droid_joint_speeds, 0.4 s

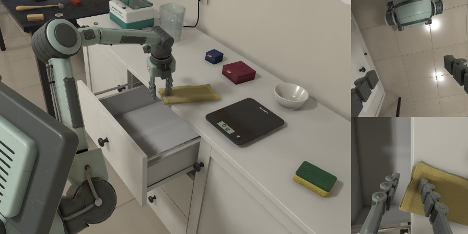R joints 138 5 108 92 52 61 -74, 431 -630 823, 21 -17 -96, -21 -97 12, 40. L joints 153 10 -97 83 -29 101 -104, 328 -62 1041, 0 0 -100, 0 100 0, 116. Torso joints 135. Camera -381 -66 1490, 62 -49 -62, -58 -81 6

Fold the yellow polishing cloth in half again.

[0.27, 0.01, 0.01, 0.28, -0.20, -0.15, -0.88, 0.66, 0.00, 0.00, 0.00, 0.00, 0.00, 0.00, 0.00, 0.00, 0.000]
